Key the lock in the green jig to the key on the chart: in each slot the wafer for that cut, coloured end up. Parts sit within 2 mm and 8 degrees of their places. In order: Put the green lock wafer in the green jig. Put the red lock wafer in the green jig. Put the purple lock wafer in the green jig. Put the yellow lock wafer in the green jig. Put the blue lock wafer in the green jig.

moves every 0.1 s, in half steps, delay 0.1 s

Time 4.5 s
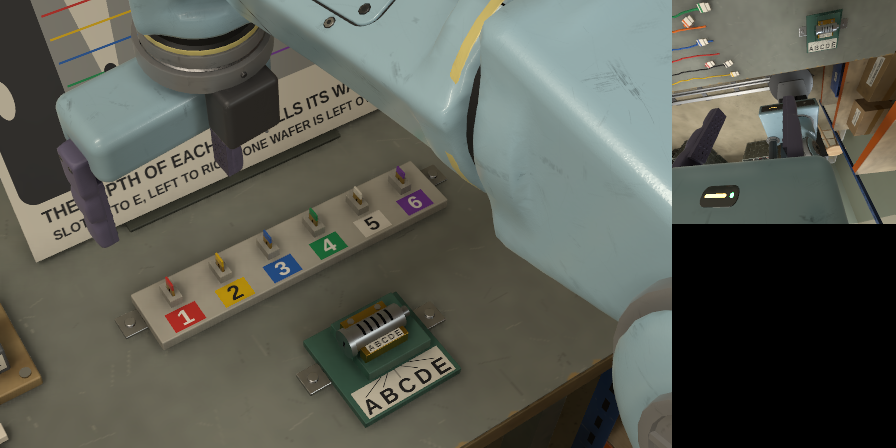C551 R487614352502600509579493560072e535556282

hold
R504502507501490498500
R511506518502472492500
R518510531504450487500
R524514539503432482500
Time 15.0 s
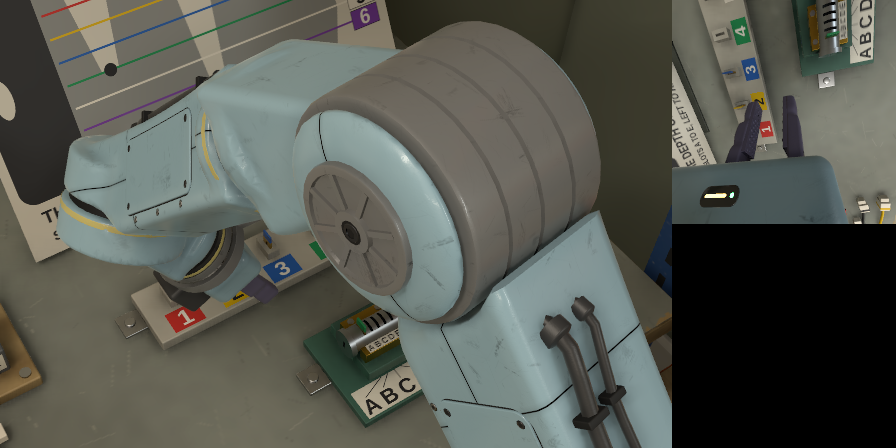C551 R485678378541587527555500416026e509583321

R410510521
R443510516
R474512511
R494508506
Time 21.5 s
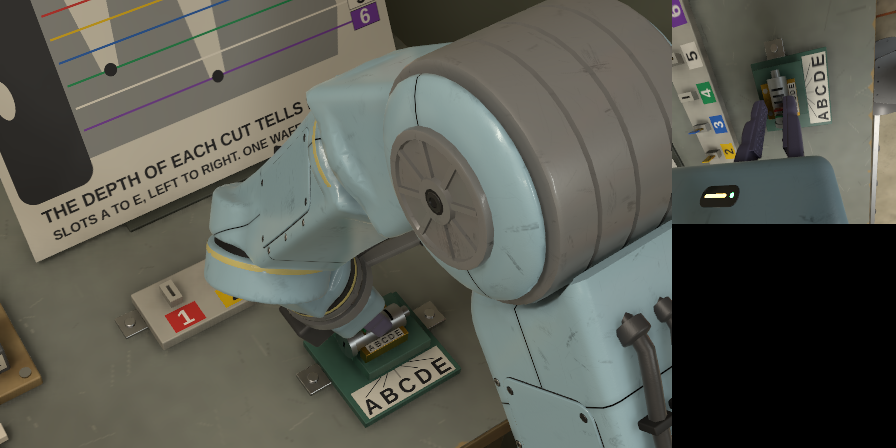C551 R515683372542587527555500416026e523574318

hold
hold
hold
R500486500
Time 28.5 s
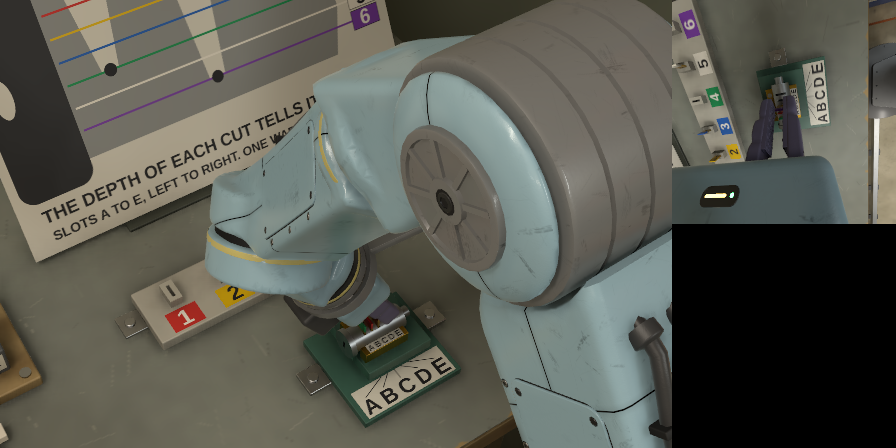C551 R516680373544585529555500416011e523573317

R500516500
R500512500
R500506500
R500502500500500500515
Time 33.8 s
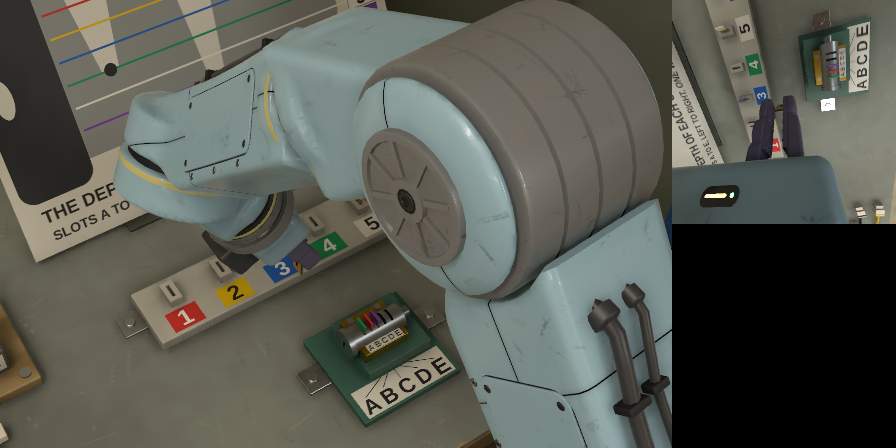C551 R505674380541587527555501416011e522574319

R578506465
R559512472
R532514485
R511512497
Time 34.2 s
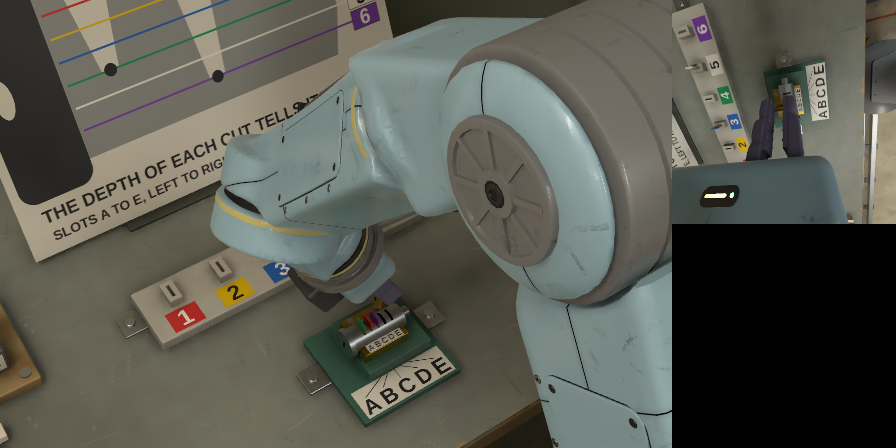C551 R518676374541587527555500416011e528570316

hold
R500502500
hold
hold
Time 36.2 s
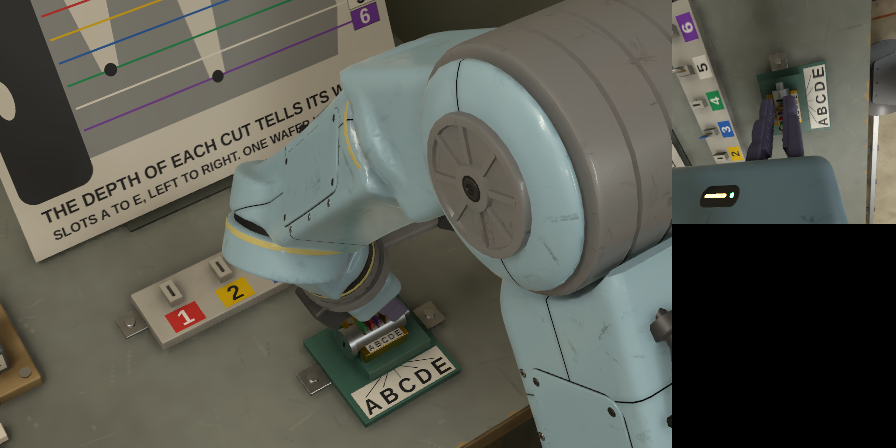C551 R518682374541587527555500416011e526573319

R500512500
hold
R500502500500500500515
R501500498
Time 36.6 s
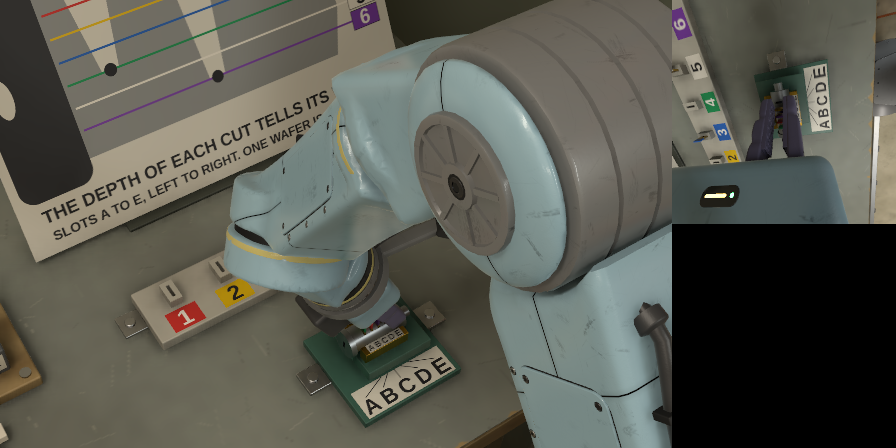C551 R518683374541587527555500416013e525573320

hold
R501498498
hold
hold
hold
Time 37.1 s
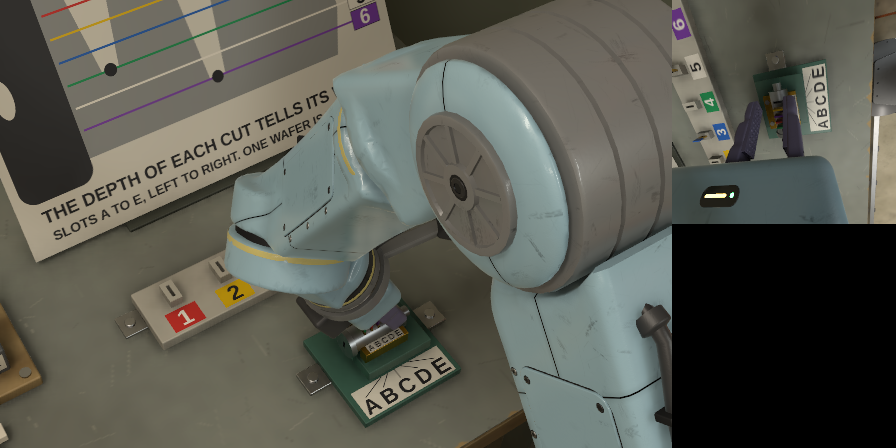C551 R518683374541587527555500416026e525573319

R500488500
R497476503
R479472514
R458474529
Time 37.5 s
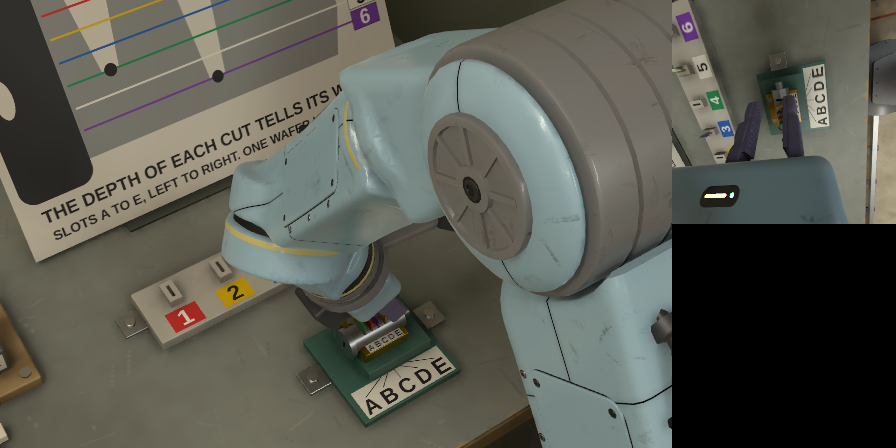C551 R516679375541587527555500416026e526572318

R439486542
R430498552
R423506554
R423506554
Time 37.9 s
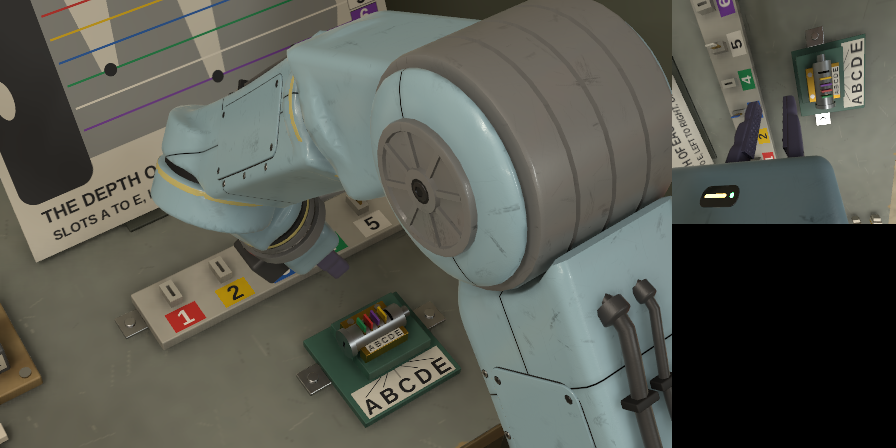C551 R502678386541587527554500416026e519579324

R432508551501498498500
R445510544
R468510528
R489512515
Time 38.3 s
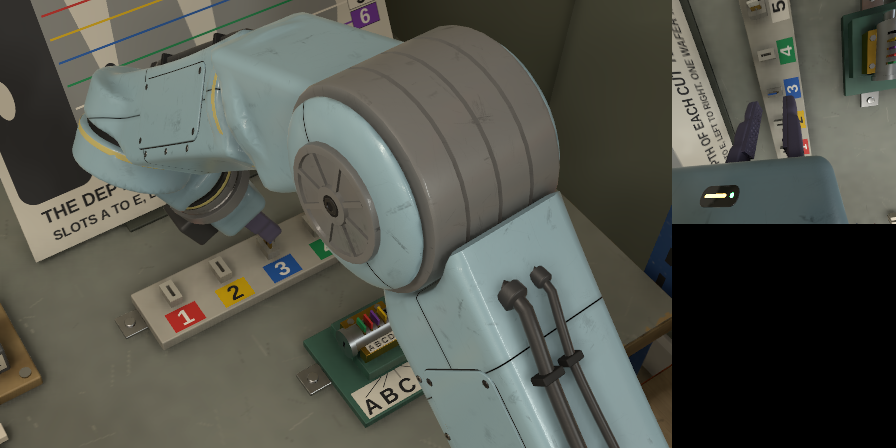C551 R490680395542587527555499417026e512588330

hold
hold
hold
hold
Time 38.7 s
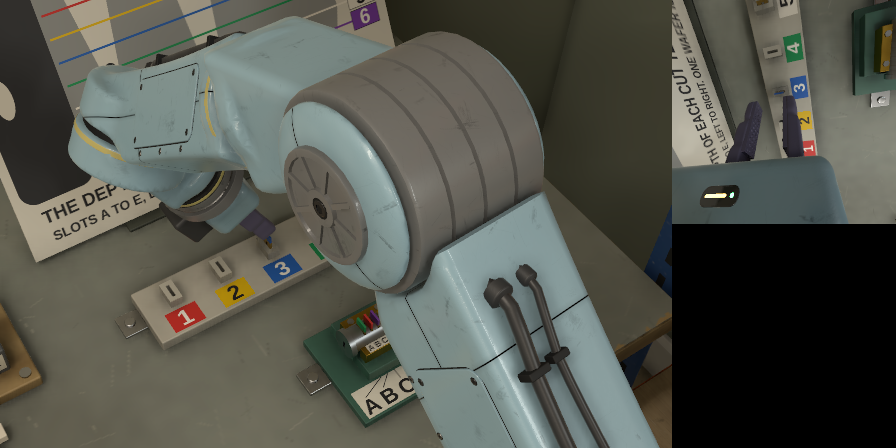C551 R490681396542587527555500417026e512589330

hold
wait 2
R507516504
R514530510
R514530510
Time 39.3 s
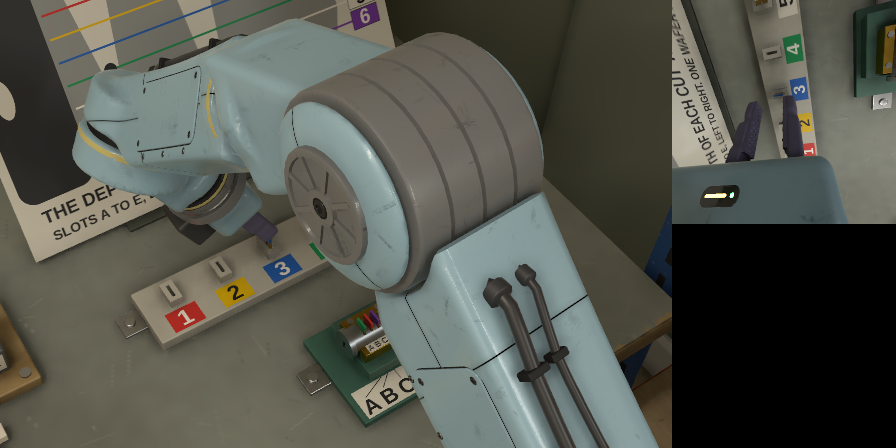C551 R491684397542587527555500417026e512590332

R510522507
R506512506
R503508505
hold
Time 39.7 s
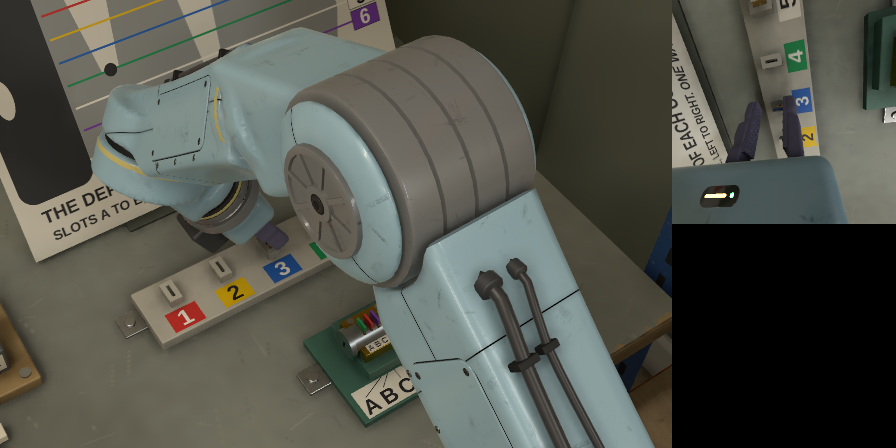C551 R493687398542587527555500417026e512592334

hold
R500498500500500500474
hold
R500500500
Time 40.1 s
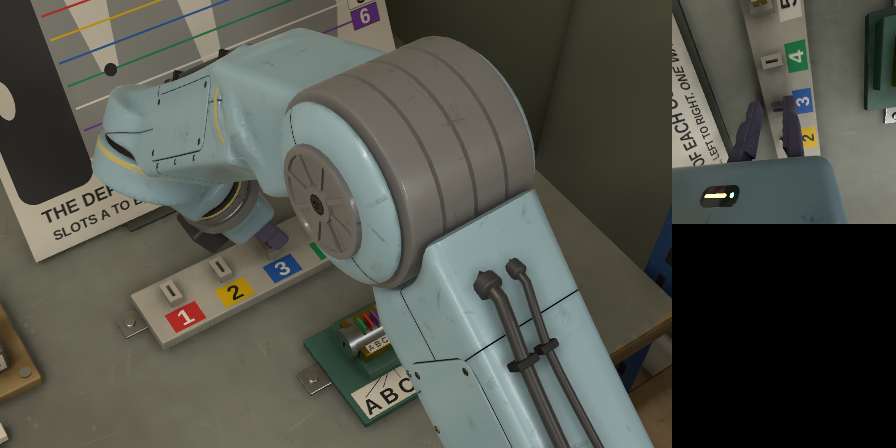C551 R493687398542587527555500417015e512592334

hold
hold
hold
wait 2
R500490500
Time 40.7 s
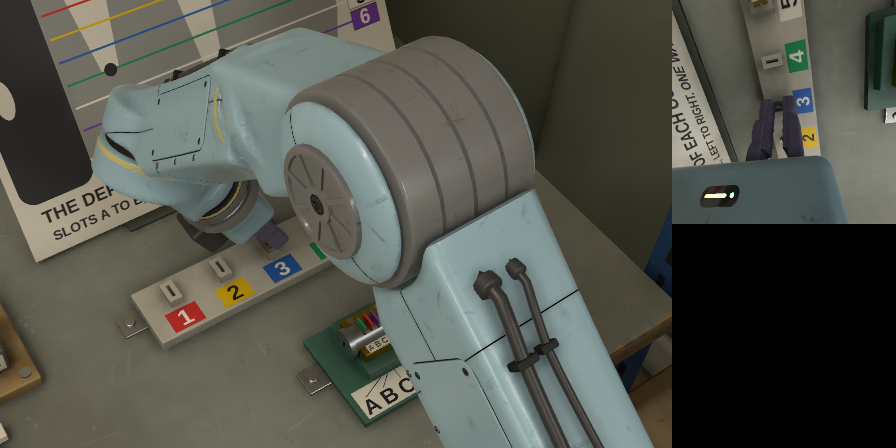C551 R492687398541587527555500417011e512592334

R502478499
R508454494
R517442484
R543450463
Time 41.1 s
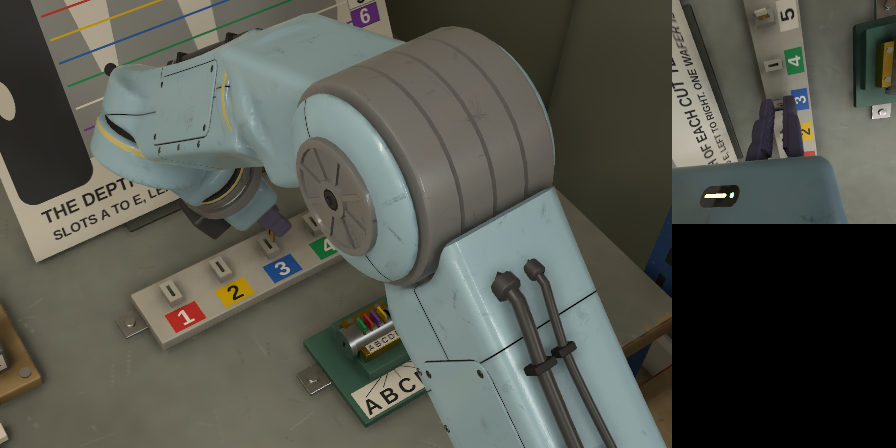C551 R494679396541587527555500417011e515587330

R570470442
R584486431
R582496429
R574504437
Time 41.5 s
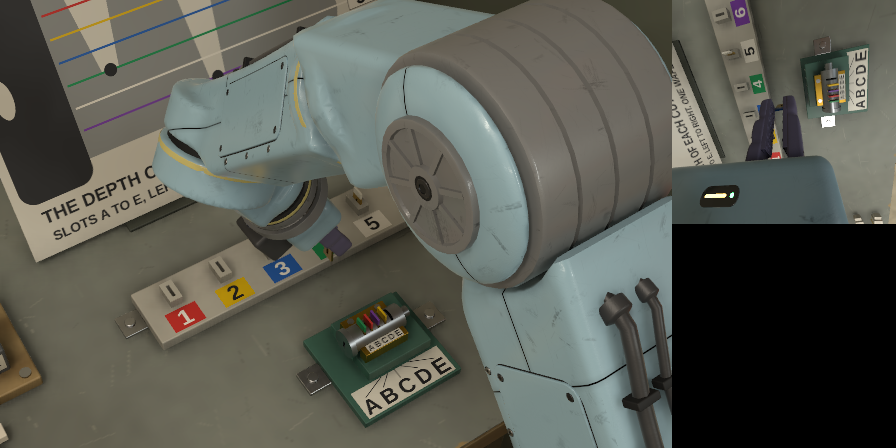C551 R511674382541587527555500417011e524574320

R559508449
R534514471
R514516490
hold
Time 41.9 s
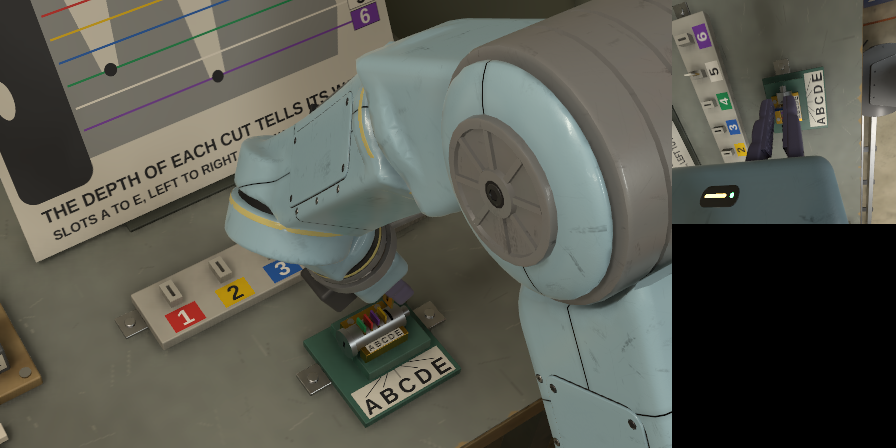C551 R519677375541587527555500417011e527571316

R500502500
hold
hold
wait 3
R500506500
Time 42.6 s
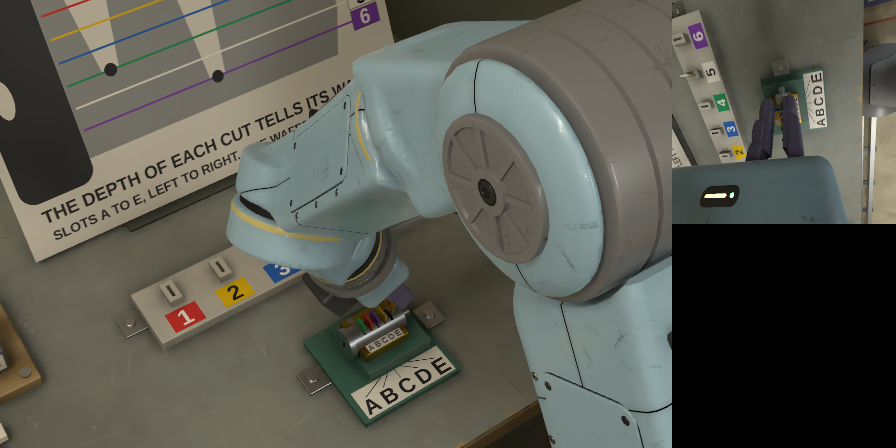C551 R519677375542587527555500417011e527571316

R500510500
R500510500
R500508500
R500508500
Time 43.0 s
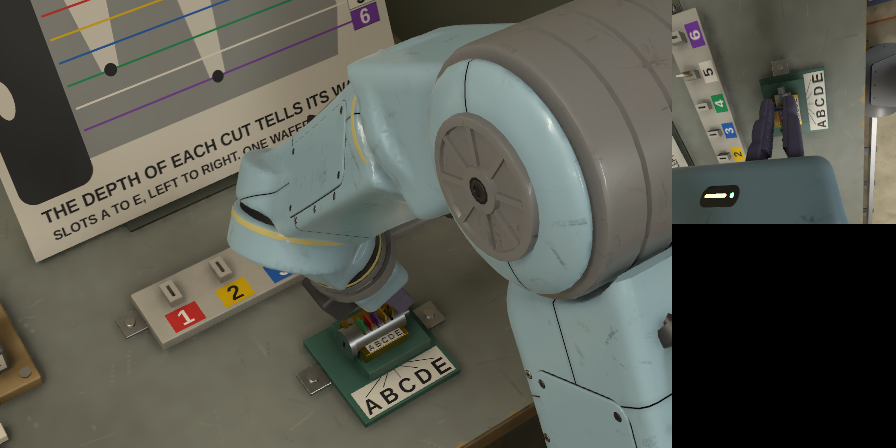C551 R519679375541587527555500417011e526572317

R500510500
hold
hold
hold
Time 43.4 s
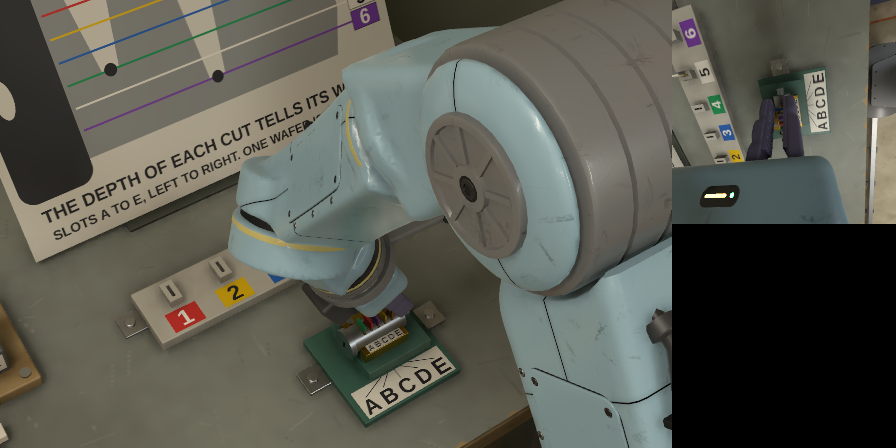C551 R519680375542587527555500417011e526572318

R500506500
R500514500e503506511
R500516500e502508513
R500512500e498506508
Re497502503
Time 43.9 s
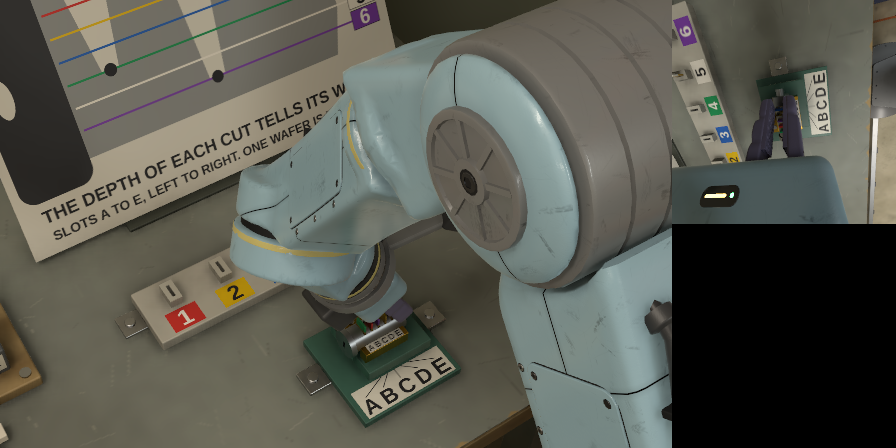C551 R519683375542587527555500416011e526574320

R500502500500500500515
R501502498
R501500498
R501498498
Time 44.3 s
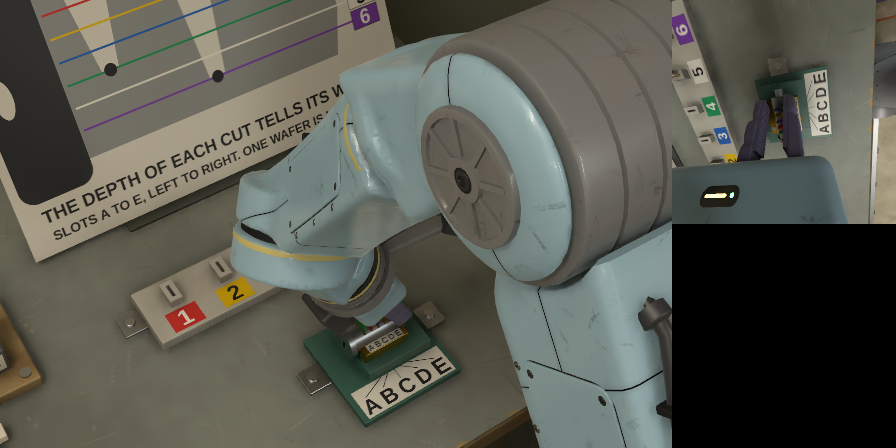C551 R519683375542587527555500417026e526574320

hold
hold
R500488500
R498474499
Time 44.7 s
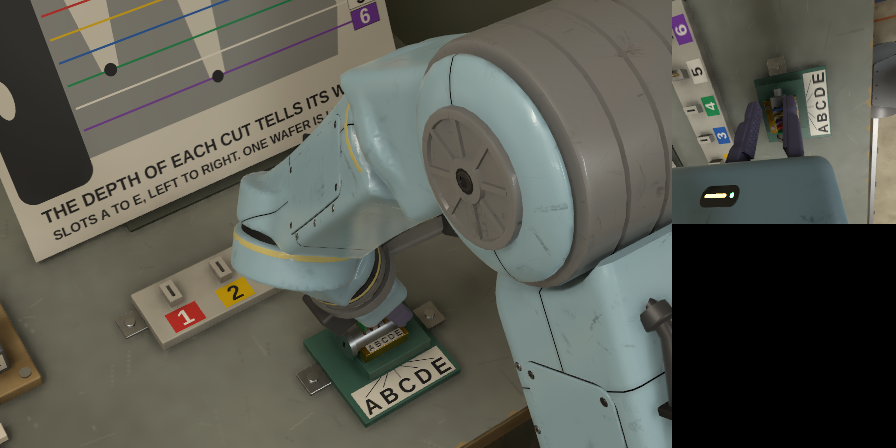C551 R519682375542587527555500416026e526573320

R490454493
R479440485
R470434481
R469436478
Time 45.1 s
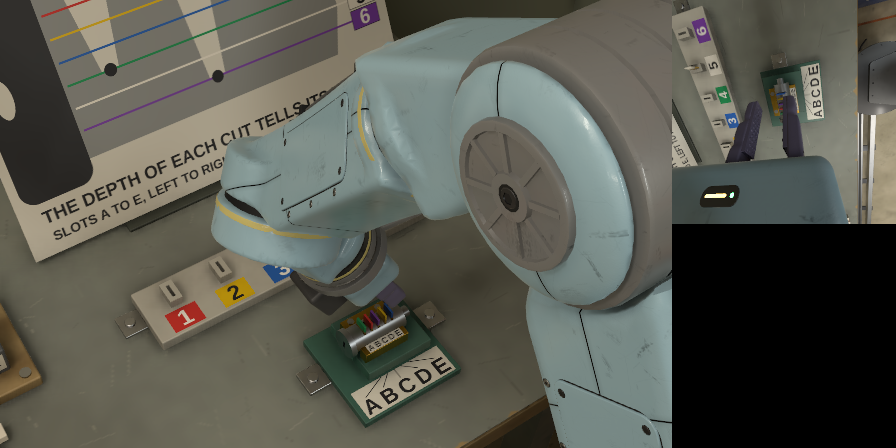C551 R515671372541587527555500417026e529568312

R474450484
R483468488
R491486495
hold
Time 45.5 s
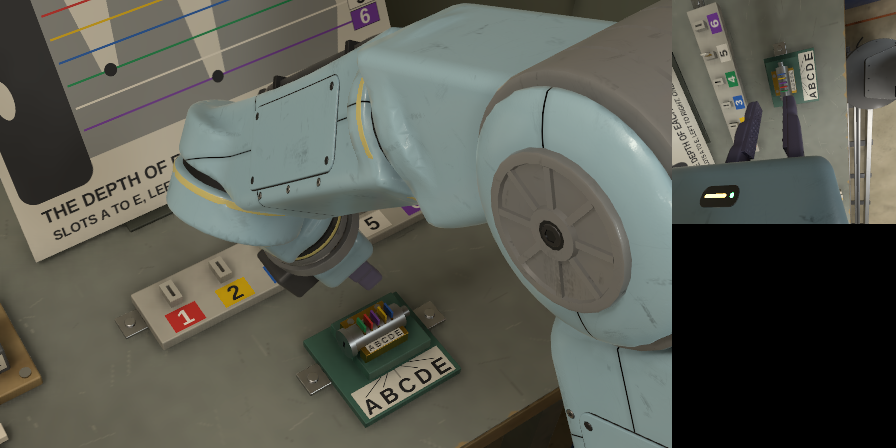C551 R511663369541587527555500417026e530565308

hold
hold
hold
hold
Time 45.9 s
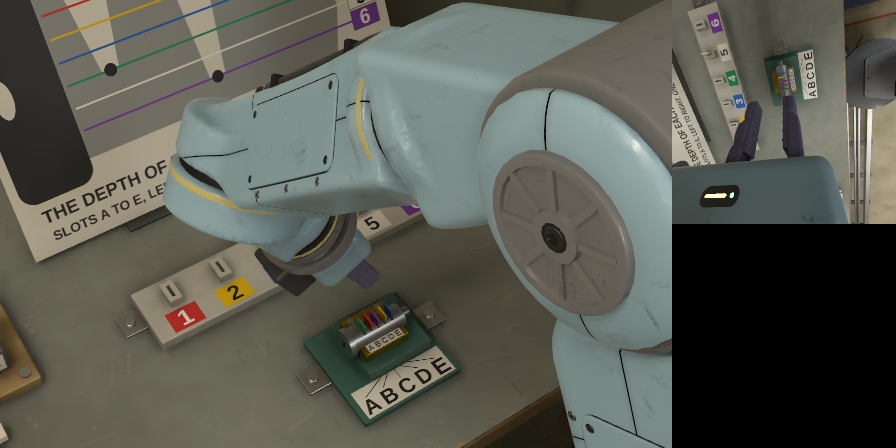C551 R511663369542587527555500417026e530565308

hold
hold
hold
hold
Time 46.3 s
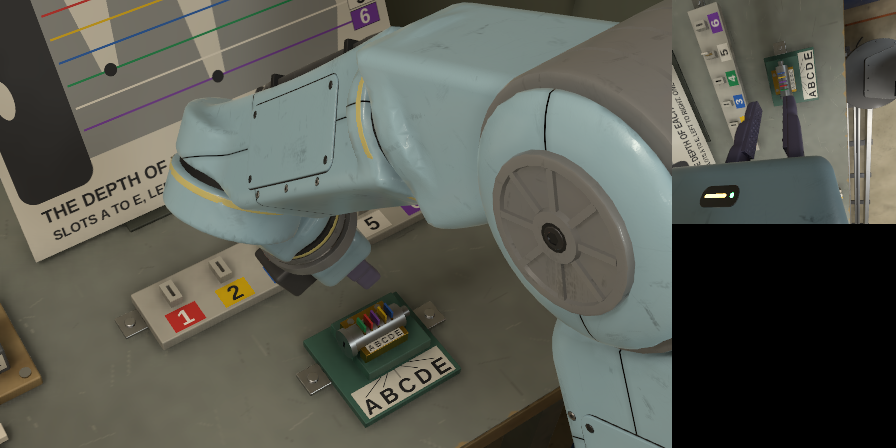C551 R511663369542587527555500416026e530565308

done
